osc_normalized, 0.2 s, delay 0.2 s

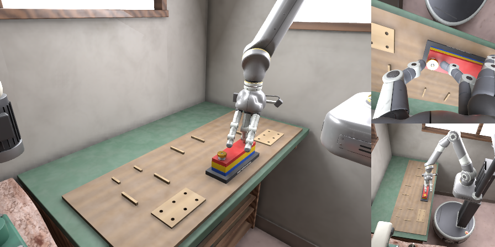R 455 -30 104, 0 0 -100, -34 94 0, 35, tips 0 -31 176, 30 123 159, 0 28 178, -30 124 157. Base. Camera -1 708 516, 67 -62 -40, -68 -73 0

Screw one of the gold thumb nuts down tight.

[0.000, 0.000, 0.000, 0.000, 0.000, 0.219, 0.68, 0.000, 0.008, 0.000, 0.000, 0.000, 0.000, 0.000, -0.012, 0.000, 0.000, 0.000, 0.000, 0.000, 0.000, 0.000]
